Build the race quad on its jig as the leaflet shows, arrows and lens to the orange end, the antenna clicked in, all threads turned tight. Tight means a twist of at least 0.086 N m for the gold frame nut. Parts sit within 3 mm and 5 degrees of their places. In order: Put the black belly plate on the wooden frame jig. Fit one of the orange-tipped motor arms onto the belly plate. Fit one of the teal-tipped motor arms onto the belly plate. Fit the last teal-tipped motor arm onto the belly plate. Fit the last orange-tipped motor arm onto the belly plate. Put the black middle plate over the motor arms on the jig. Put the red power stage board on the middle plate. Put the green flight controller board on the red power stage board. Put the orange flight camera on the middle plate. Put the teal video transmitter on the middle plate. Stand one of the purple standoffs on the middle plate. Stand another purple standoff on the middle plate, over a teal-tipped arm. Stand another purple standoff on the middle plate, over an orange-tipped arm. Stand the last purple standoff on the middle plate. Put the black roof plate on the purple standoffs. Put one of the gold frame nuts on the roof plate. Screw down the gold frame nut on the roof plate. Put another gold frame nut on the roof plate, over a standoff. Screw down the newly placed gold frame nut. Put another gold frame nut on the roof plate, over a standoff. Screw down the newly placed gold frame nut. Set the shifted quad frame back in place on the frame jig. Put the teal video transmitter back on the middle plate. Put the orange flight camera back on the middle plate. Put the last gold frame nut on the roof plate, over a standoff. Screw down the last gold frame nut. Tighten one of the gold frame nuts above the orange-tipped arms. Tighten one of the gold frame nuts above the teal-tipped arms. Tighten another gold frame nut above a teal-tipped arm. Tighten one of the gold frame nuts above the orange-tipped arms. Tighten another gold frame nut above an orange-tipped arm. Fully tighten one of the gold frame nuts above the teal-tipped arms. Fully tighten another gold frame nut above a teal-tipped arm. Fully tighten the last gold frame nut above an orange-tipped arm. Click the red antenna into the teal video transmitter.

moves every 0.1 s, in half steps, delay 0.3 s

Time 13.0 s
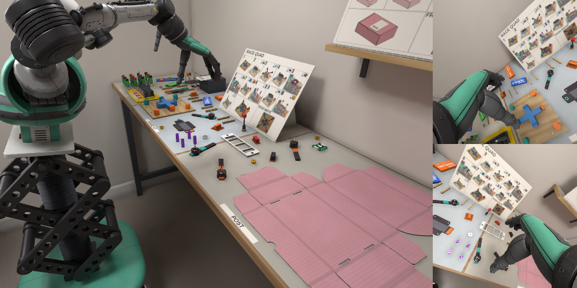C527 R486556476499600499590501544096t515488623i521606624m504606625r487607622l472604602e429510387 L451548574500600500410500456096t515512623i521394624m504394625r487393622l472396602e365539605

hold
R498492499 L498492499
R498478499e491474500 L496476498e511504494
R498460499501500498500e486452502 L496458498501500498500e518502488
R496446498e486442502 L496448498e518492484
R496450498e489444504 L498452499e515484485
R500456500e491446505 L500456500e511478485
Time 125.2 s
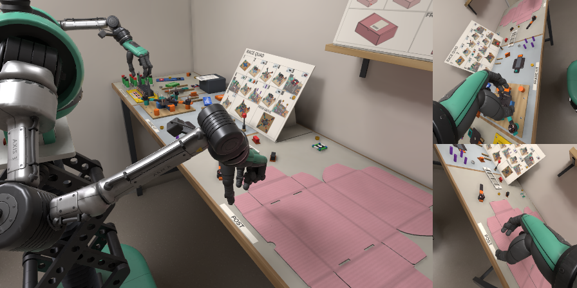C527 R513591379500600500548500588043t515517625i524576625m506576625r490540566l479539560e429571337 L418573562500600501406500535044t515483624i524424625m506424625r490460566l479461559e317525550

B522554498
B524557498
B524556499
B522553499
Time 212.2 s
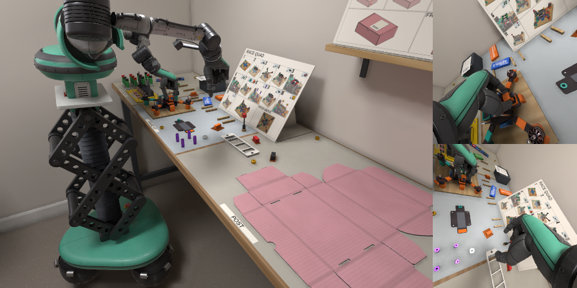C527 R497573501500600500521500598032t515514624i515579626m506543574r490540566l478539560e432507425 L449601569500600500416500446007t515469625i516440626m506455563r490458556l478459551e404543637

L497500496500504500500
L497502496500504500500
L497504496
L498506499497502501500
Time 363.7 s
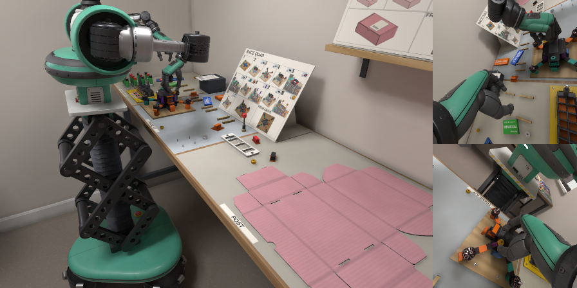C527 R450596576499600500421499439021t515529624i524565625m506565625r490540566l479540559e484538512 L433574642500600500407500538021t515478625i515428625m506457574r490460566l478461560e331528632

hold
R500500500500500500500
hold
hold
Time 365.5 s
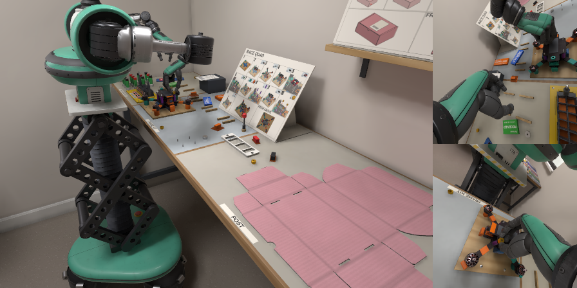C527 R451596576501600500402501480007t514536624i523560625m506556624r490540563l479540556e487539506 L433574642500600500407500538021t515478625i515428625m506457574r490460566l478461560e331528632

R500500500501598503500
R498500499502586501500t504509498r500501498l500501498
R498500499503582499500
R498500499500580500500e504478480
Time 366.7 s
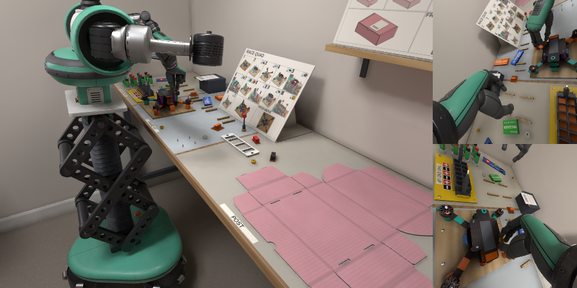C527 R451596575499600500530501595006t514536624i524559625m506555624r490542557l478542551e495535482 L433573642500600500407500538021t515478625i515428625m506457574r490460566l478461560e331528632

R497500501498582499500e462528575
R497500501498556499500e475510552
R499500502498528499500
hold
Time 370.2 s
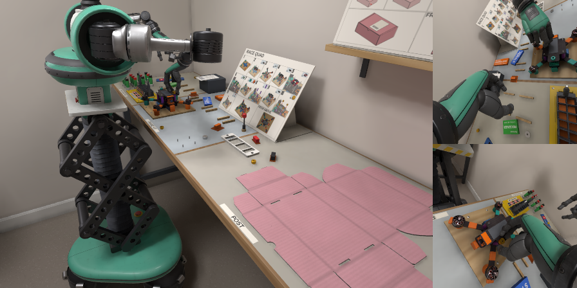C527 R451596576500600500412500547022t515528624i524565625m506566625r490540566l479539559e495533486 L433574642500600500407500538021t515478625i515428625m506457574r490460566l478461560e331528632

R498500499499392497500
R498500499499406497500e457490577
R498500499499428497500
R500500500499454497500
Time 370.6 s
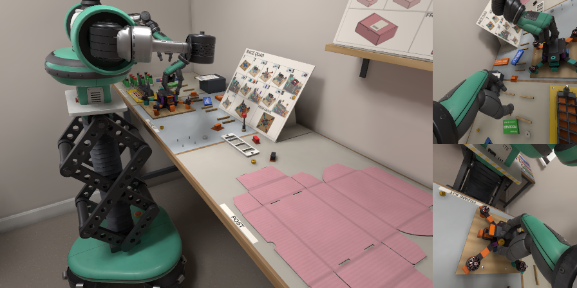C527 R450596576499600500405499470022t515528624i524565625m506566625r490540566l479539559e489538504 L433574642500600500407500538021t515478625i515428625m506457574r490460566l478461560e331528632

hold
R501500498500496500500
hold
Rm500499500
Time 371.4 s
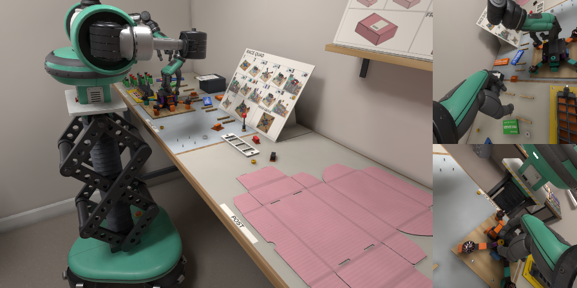C527 R450596576499600500428500430021t515528624i524565625m506565625r490540566l479539559e481536516 L433574642500600500407500538021t515478625i515428625m506457574r490460566l478461560e331528632

Rt500498500i500496500
Rt500502499i500501500m500499499
R500500500500514500500t501508498i500499499m500498498r500500498l500500499
R500500500500534500500t501513497i499497499m500496498r500500497l500500497
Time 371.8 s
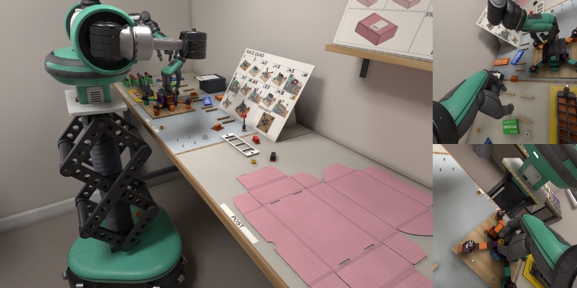C527 R450596576500600500428500431013t515530624i524559625m506558626r490540566l479539559e481537516 L433574642500600500407500538021t515478625i515428625m506457574r490460566l478461560e331528632

R501498498500562500500i499496499r500500497l501500497e530502457
R503498499500588500500r500500497
R503500499500602500500i499495499m500497499r500500497l501501498e542502416
R501500498502606501500i499494498l500500498
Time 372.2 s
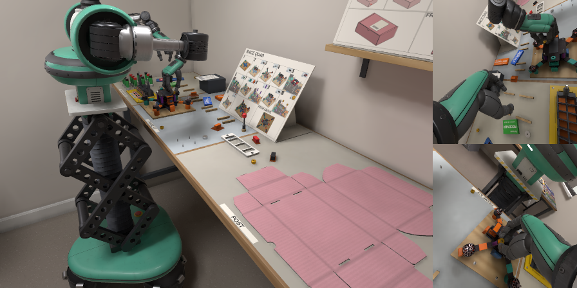C527 R450596576500600500417500444008t515534624i523558625m506555624r490540564l479539557e483537514 L433574642500600500407500538021t515478625i515428625m506457574r490460566l478461560e331528632

R501500498502606501500t503509498r500500497l500500498e535492405
R501500498502606501500m499497499l500500498
R501498498500600500500r500501497l500501498e521466427
R501498498502588501500
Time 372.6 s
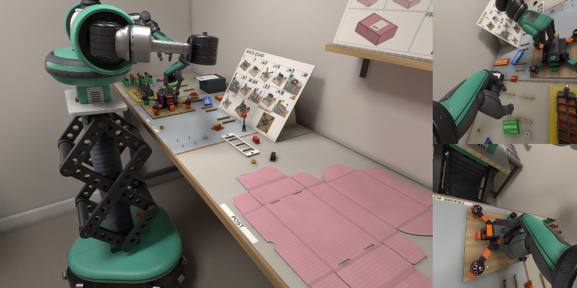C527 R451596576500600500401500515006t514535623i524558625m506554624r490540561l479540554e491537498 L433574642500600500407500538021t515478625i515428625m506457574r490460566l478461560e331528632

R500500500502582501500
R498500499502578501500t504510497i499493498r500501499l500501499
R498500499500576500500e502480488
R498500499500576500500
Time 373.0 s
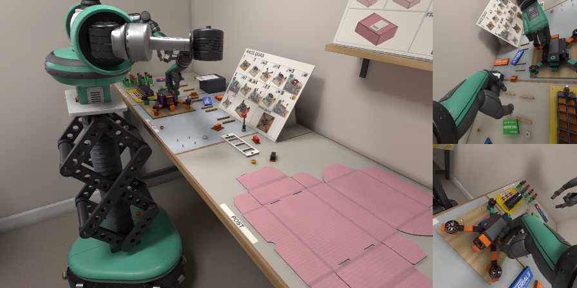C527 R451596576500600500434500575005t514535624i524559625m506553624r490541558l478541552e495531483 L433574642500600500407500538021t515478625i515428625m506457574r490460566l478461560e331528632

R498500499500584500500i498492497m500499500r500501499
R498500499500590500500
R497500501500598500500
R499500502500604500500
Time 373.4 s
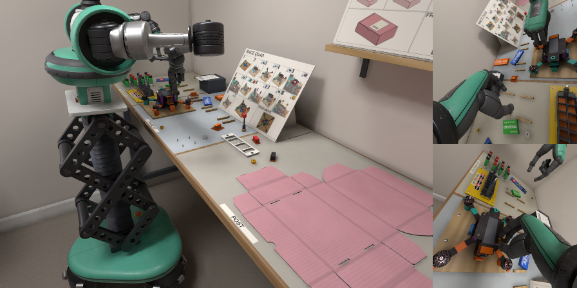C527 R451596576500600499485501599005t514536624i524559625m505553623r490541557l478542551e496527480 L433574642500600500407500538021t515478625i515428625m506457574r490460566l478461560e331528632

R499500502501608498500e475536586
R496500503499606497500
R496498503499590497500
R497500501498568499500e470526561
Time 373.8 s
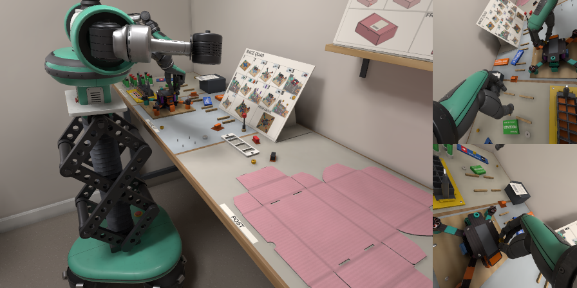C527 R451596576499600500554500584005t514535624i524558625m505553624r490542556l478542551e494535488 L433574642500600500407500538021t515478625i515428625m506457574r490460566l478461560e331528632

R497500501498540499500
hold
hold
Rt506510497m501499500r499501499
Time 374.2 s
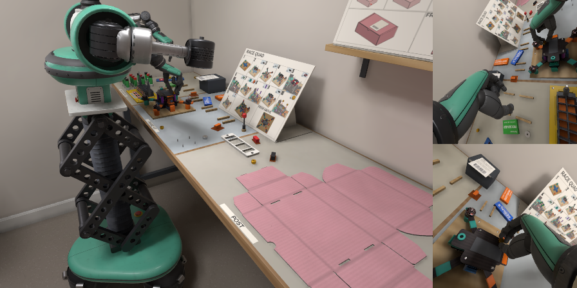C527 R451596576500600501592500540005t514536624i524558625m505553624r490542556l478542551e488542503 L433574642500600500407500538021t515478625i515428625m506457574r490460566l478461560e331528632

Rt505509498i499493498
Rt502504499i499497499m500499500r500501500
Rt499500500i499500500m499500500r501499500
Rt500499500i500501500m499501500
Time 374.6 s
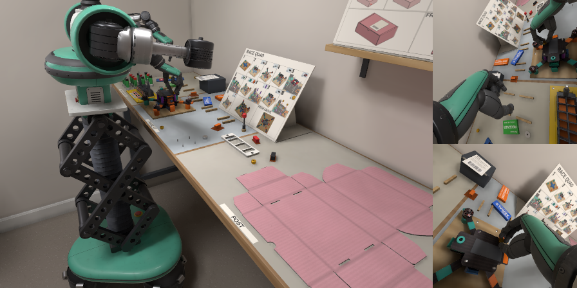C527 R451596576500600501593500537005t514536624i524558625m506553624r490543556l478542551e487542505 L433574642500600500407500538021t515478625i515428625m506457574r490460566l478461560e331528632

Rt500498500i500502500m500502500
Rt501498500i500502500m500503500
Rt501495500i500504500m500506500r500500501
Rt501494500i500505500m500512500r499500503l500500503
Rt501496500m501513501r499499503l500499504
Rm501507501r500499506l501498506
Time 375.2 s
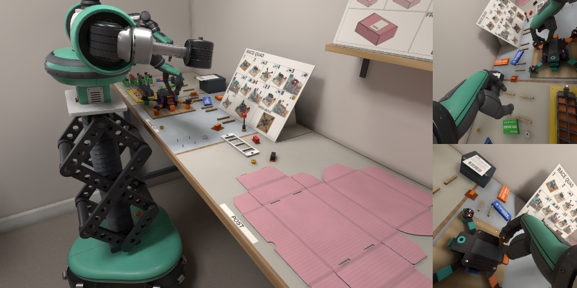C527 R450596576500600501593500537010t513533624i524561625m505555624r491542556l478542551e487542505 L433574642500600500407500538021t515478625i515428625m506457574r490460566l478461560e331528632

Rt501499500m501501501
R501498498m500498500l500500502
Rr500500502l500500502
R501492498r500500502
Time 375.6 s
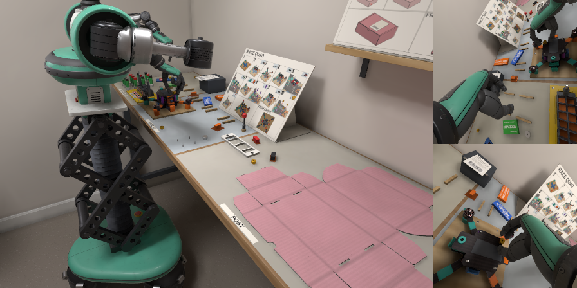C527 R450596576500600500593500537024t514528624i524566625m506568625r490541560l478540555e487542506 L433574642500600500407500538021t515478625i515428625m506457574r490460566l478461560e331528632

R501482498
R506464494500498500500r500500502e508478493
R512450486500496500500e517452484
R536460462500488500500e533448443
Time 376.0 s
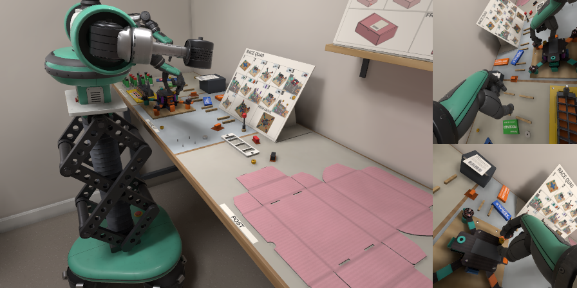C527 R450595576500600500593500537024t515527624i524566625m506566625r490541564l478540559e487542505 L433574642500600500407500538021t515478625i515428625m506457574r490460566l478461560e331528632

R564484434500480500500e542464391
R581502416500476500500e539478353
R586508410499474502500e524492331
R585510409499472502500
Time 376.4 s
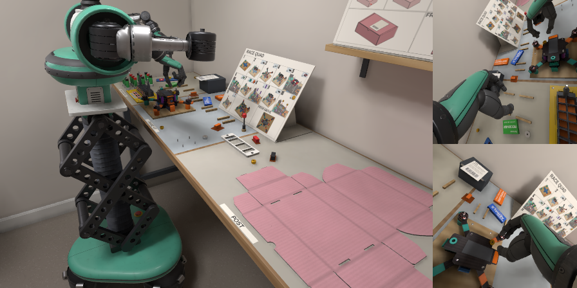C527 R454587572500600500591500541024t515527624i524566625m506566625r490541566l478540559e491534500 L433574642500600500407500538021t515478625i515428625m506457574r490460566l478461560e331528632

R585510409500472500500
R585510407500472500500
R585510405500472500500
R581510403500472500500
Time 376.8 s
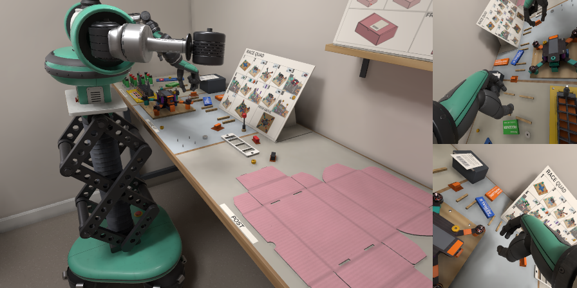C527 R472588554500600500581500558024t515527624i524566625m506566625r490541566l478540559e496532466 L433574642500600500407500538021t515478625i515428625m506457574r490460566l478461560e331528632

R578510401500472500500
R575510397501472498500
R571510395501472498500
R566510392498472499500
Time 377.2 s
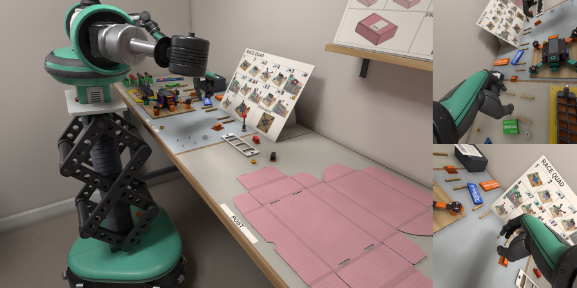C527 R489591534499600500567500574024t515527624i524566625m506566625r490541566l478540559e483530431 L433574642500600500407500538021t515478625i515428625m506457574r490460566l478461560e331528632

R563508391498472499500
R558508390500470500500
R555510389500470500500e452502475
R548510388500470500500e462508482 Le500506500
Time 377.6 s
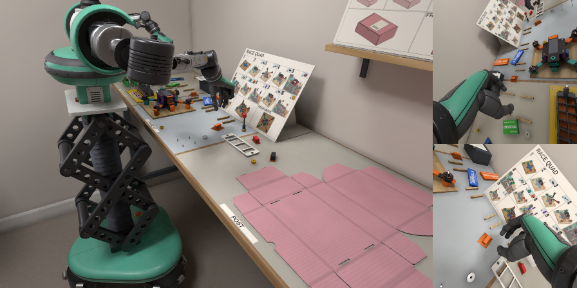C527 R504593512500600500551500586024t515527624i524566625m506566625r490541566l478540559e464528412 L433574642500600500407500538021t515478625i515428625m506457574r490460566l478461560e331528632

R545510386500470500500
R545508386501470498500
R543512385498470499500
R540512390498470499500
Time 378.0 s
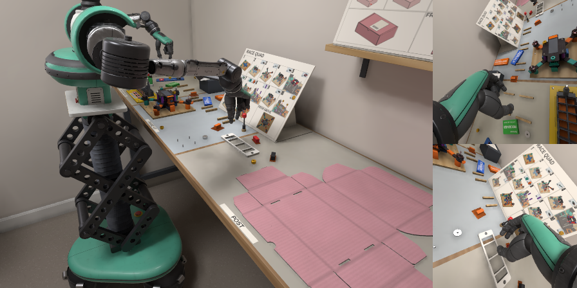C527 R516596488499600500532500595024t515527624i524566625m506566625r490541566l478540559e454529406 L433574642500600500407500538021t515478625i515428625m506457574r490460566l478461560e331529632

R539514396498472499500
R531530424498480499500
R519546456498488499500
R509546480
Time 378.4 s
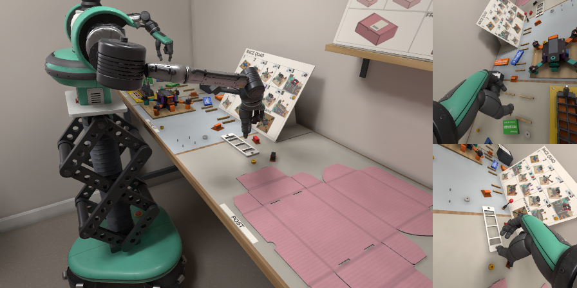C527 R526598463500600501511499599024t515527624i524566625m506566625r490541566l478540559e453529406 L433574642500600500407500538021t515478625i515428625m506457574r490460566l478461560e331529632

R502532492
R500516500
R500504500500500500500
R500500500
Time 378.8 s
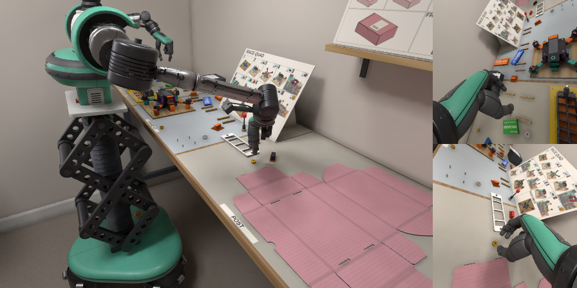C527 R531606452500600500501500600024t515527624i524566625m506566625r490541566l478540559e458530409 L433574642500600500407500538021t515478625i515428625m506457574r490460566l478461560e331529632

hold
hold
R499506502
R497516501
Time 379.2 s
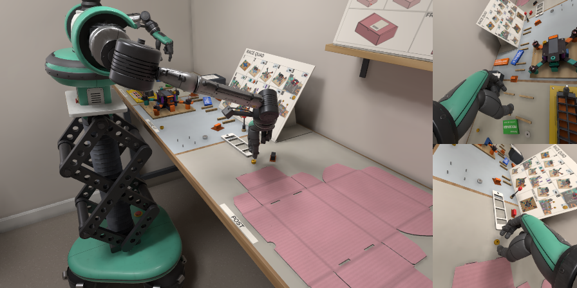C527 R531608451500600500501500600024t515527624i524566625m506566625r490541566l478540559e459530409 L433574642500600500407500538021t515478625i515428625m506457574r490460566l478461560e331529632

R497524501
R499528502
R499526502
R500522500
hold
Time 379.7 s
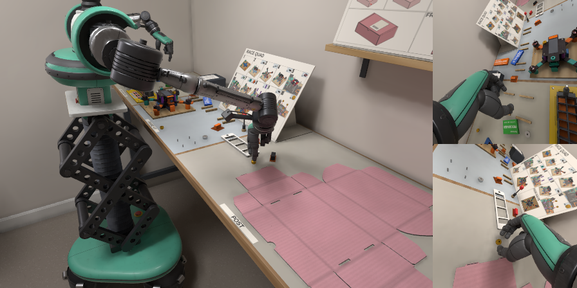C527 R530611452500600500501500600024t515527624i524566625m506566625r490541566l478540559e460530409 L433574642500600500407500538021t515478625i515428625m506457574r490460566l478461560e331529632

R498504499
hold
hold
R500502500
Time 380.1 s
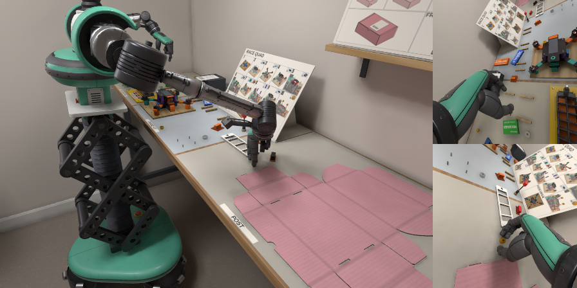C527 R530616452500600500501500600024t515527624i524566625m506566625r490541566l478540559e461531410 L433574642500600500407500538021t515478625i515428625m506457574r490460566l478461560e331529632

hold
hold
hold
R500502500
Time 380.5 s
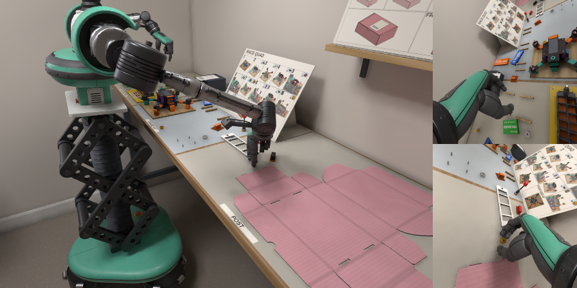C527 R530616452500600500501500600024t515527624i524566625m506566625r490541566l478540559e461531410 L433574642500600500407500538021t515478625i515428625m506457574r490460566l478461560e331529632

hold
R500502500
R500502500500498500500
hold
Rt500500501
Rt500502500i500497500m500498500
Rt500504500i500495500m500495500
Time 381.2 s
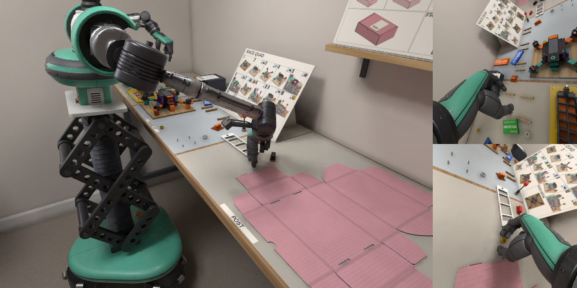C527 R530616452500600500500500600024t515527624i523566625m506566625r490541566l478540559e461531411 L433574642500600500407500538021t515478625i515428625m506457574r490460566l478461560e331529632

Rt500505500i500495500
Ri500495500m500495500
Rt500506500i500495500m500495500
Rt500506500i500494500m500495500
Rt500507500i500494500m500495500
